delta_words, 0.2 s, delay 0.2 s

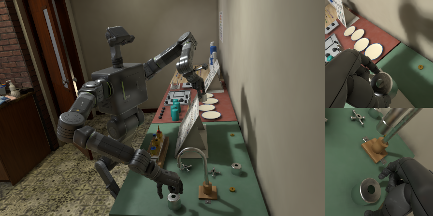R -37 675 741, 1 100 0, 98 -1 20, 46, tips 15 5 124, 15 88 125, 6 44 74, -10 40 66, -21 39 59. L 184 426 1241, 18 98 -8, -43 1 -90, 27, tips 15 -18 124, 15 -75 125, 7 -45 63, -10 -42 56, -22 -42 51. Base. Camera 747, -4 36 93, 99 11 0

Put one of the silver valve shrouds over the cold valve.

R right 0 tipaway 0 open 1t500500500i500500500m500500500r500500499l500500500 L left 61 up 21 near 54 cw 24 close 15t501482497i502518496m500500500r500501501l500500500 B500500500
